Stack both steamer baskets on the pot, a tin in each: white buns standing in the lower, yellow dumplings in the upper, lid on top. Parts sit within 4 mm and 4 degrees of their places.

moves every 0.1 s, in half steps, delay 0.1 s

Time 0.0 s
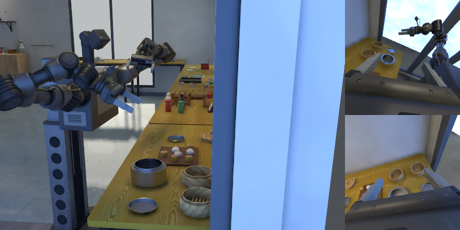C514 R464571570586550490486505401110e356553544 L457550678498529404401486498110e486539800

hold
R500496500 L500496500
R500486500e500486500 L500486500e500486500
R500472500e500474500 L500472500e500472500
R500458500e500460500 L500458500e500458500
R498448501e497448503 L500450500e498452501
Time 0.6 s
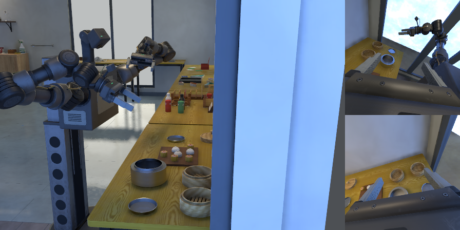C514 R464569570586550490486505401110e356550544 L457547678498529404401486498110e486536800

R500442500e495440504 L500444500e498448501
R501446502e499446503 L499448503e500450500
R501450502e500450500 L499450503e500452500
R500452500e500452500 L500452500e500452500
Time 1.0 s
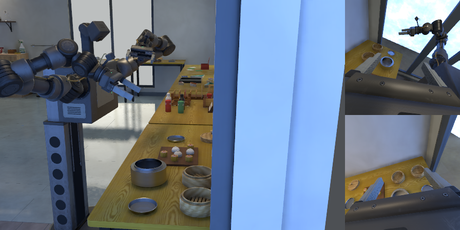C514 R464559570586550490486505401110e355540545 L457537678498529404401486498110e486527800

R500452500e500452500 L500450500e500450500
R500454500e502454499 L500452500e500452500
R500452500e502454499 L500452500e500452500
R500454500e500454500 L500454500e500454500
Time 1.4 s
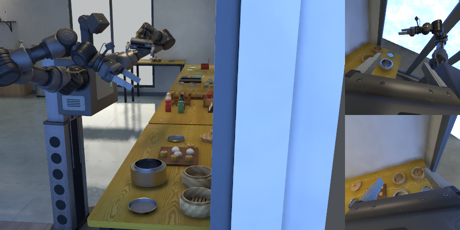C514 R464549570586550490486505401110e355531544 L457528678498529404401486498110e486518800

R500454500e500454500 L500454500e500454500
R500454500e500454500 L500454500e500454500
R498454501e500454500 L500454500e500454500
R500454500e500454500 L498454501e500454500
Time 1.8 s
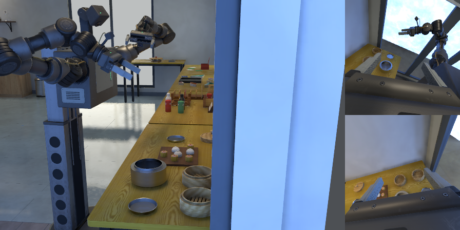C514 R464540570586550490486505401110e355522544 L457519678498529404401486498110e486509800

R500458500e501458497 L500458500e502456499
R500468500e506470493 L500470500e504464499
L500484500
hold
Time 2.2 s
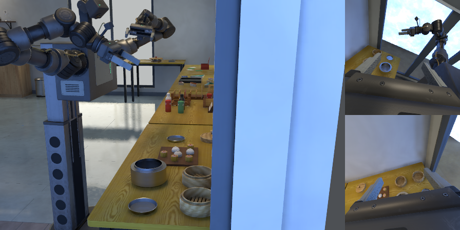C514 R464532570586550490486505401110e355514544 L457511678498529404401486498110e486500800

R500500500
hold
hold
hold
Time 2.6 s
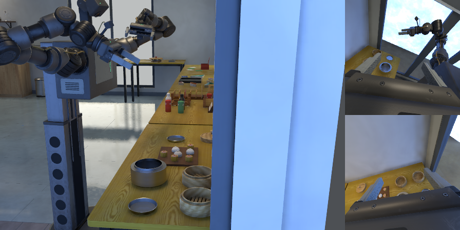C514 R464532570586550490486505401110e356514544 L457511678498529404401486498110e486499800

hold
R503502497502500499500
R507506489506502500500
R514512480511506500500e508516493
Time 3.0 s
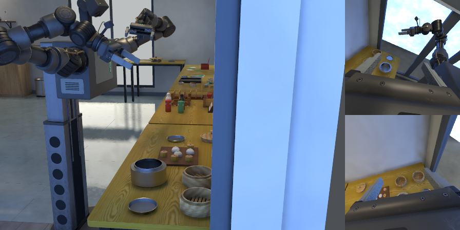C514 R464532569586550491486505401110e356514544 L457511678498529404401486498110e486499800

R521520471518508502500e510520492
R527528464522510502500
R533540457527512505500
R541552450530514506500e534550483
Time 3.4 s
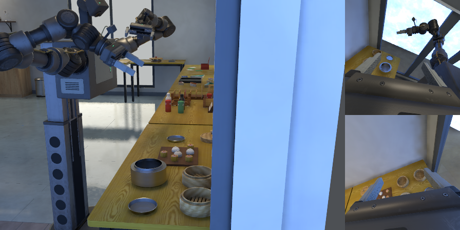C514 R469536564585552492481517403110e358519542 L457511678498529404401486498110e486499800

R548568445533514507500e540558482
R554584445534514511500e549564483
R560600449533516513500e559564486
R562616455532516518500e570562488 Le500500500
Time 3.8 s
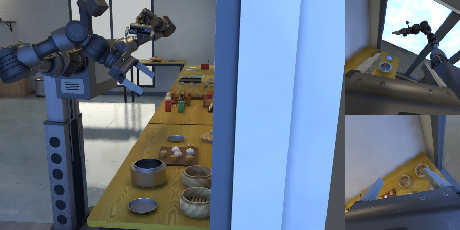C514 R478550554581558497471536411110e365529539 L457511678498529404401486498110e486499800

R567630464529516521500e577560490
R568640472526514524500e584556496
R565648480521512526500e592548501
R559650486515512528500e596538506
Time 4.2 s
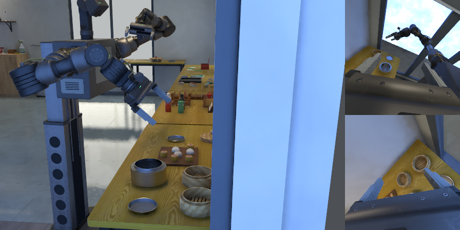C514 R491575547572569502457547423110e380540537 L457511678498529404401486498110e486499800

R554646490510510531500e600530511
R546640491504510533500e600522515
R539628490497508531500e600516520
R531614486490508530500e592510523
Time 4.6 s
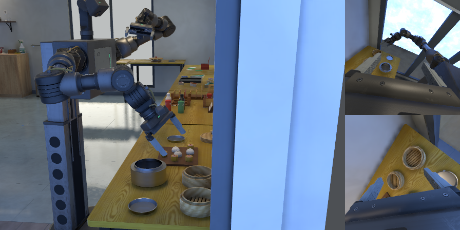C514 R501603545557582502443541429110e398547539 L457511678498529404401486498110e486499800

R524596480485506529500e589502526
R519578471482506526500e585496527
R514560465481504522500e576486527
R512544459477504519500e566486526
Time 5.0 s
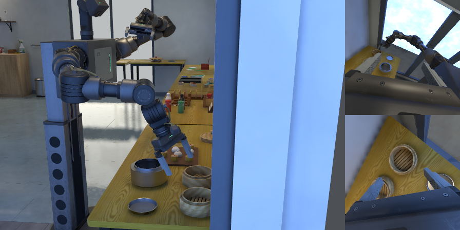C514 R505621541541591492434523428110e415548544 L457511678498529404401486498110e486499800

R510526458479504517500e559482525
R507514461480504514500e552486523
R505506464483504511500e539486519
R505502473486502508500e525490514
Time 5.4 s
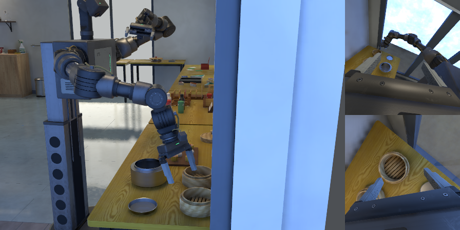C514 R507626533530593479431506428110e427545549 L457511678498529404401486498110e486499800

R503500480491502505500e517494511
R502498489494500502500e513496506
hold
hold
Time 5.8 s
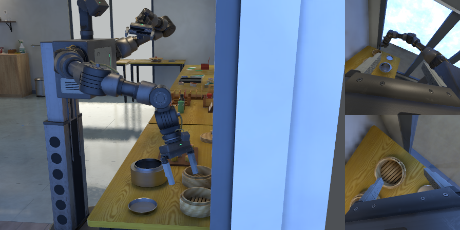C514 R508626529527592474431500428110e431543551 L457511678498529404401486498110e486499800

R498500501
hold
R498502501500500500460
R500514500500500500460
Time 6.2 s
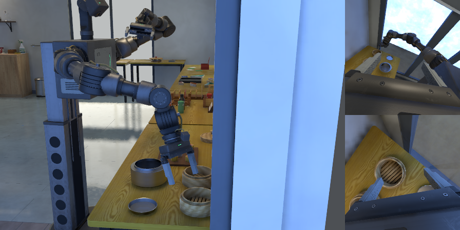C514 R508626529528592474431500428110e431543551 L457511678498529404401486498110e486499800

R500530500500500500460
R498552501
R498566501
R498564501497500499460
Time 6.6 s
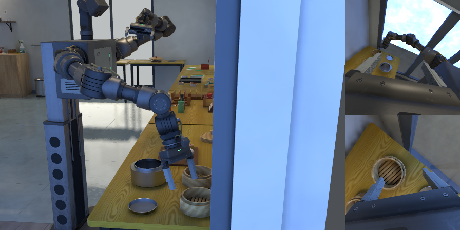C514 R508633529527592474431500428096e431546552 L457511678498529404401486498110e486499800

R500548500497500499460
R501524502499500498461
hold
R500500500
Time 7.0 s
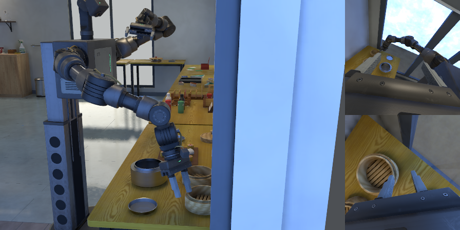C514 R508641529528592473431500428038e433552553 L457511678498529404401486498110e486499800

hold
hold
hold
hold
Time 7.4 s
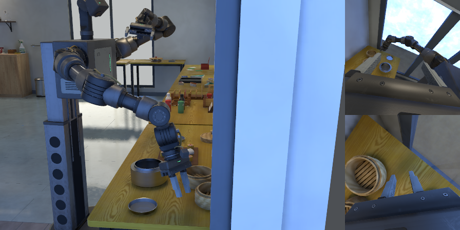C514 R508641529528592473431500428035e432552553 L457511678498529404401486498110e486499800

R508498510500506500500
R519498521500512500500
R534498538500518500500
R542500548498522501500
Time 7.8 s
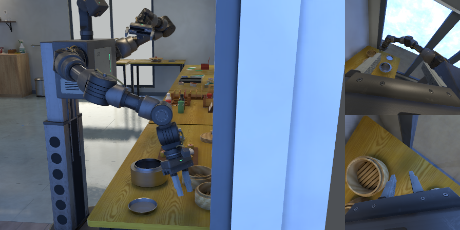C514 R510641532527592472427500432035e434552555 L457511678498529404401486498110e486499800

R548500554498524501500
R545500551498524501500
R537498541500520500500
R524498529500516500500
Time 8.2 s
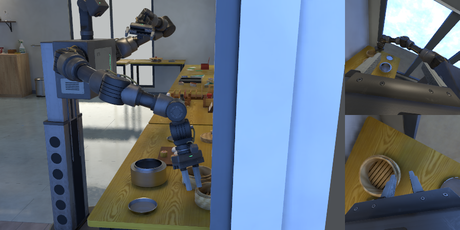C514 R518641541522592467417500444035e445554564 L457511678498529404401486498110e486499800

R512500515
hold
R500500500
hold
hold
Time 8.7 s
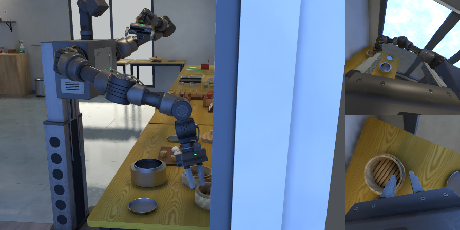C514 R521641544520592466415500448035e450555569 L457511678498529404401486498110e486499800

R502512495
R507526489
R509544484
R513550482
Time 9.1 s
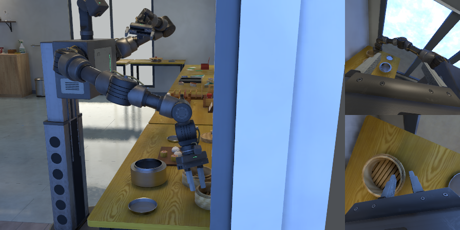C514 R521644543520592466415500448035e451556570 L457511678498529404401486498110e486499800

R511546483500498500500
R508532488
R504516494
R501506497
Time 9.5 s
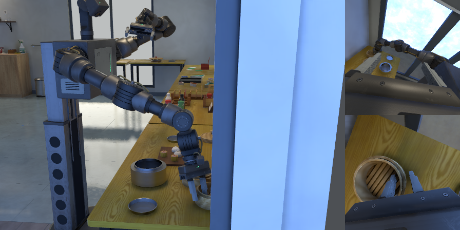C514 R523652540520592467415500447035e455562577 L457511678498529404401486498110e486499800

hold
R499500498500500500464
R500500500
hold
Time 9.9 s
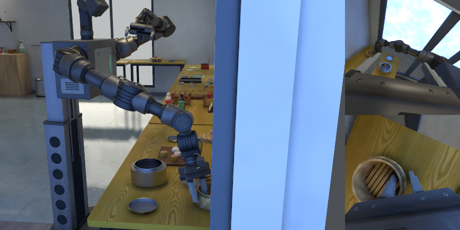C514 R523653540521592467415500447027e456563579 L457511678498529404401486498110e486499800

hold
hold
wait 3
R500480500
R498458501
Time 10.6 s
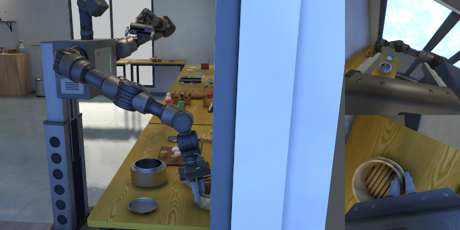C514 R523653540520592467415500447013e456563579 L457511678498529404401486498110e486499800

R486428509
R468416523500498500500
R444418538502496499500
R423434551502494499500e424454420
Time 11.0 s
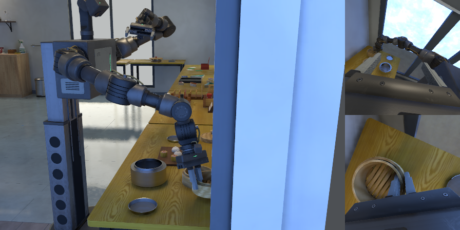C514 R520640542521592466416500446013e450555569 L457511678497529404401486498110e486499800

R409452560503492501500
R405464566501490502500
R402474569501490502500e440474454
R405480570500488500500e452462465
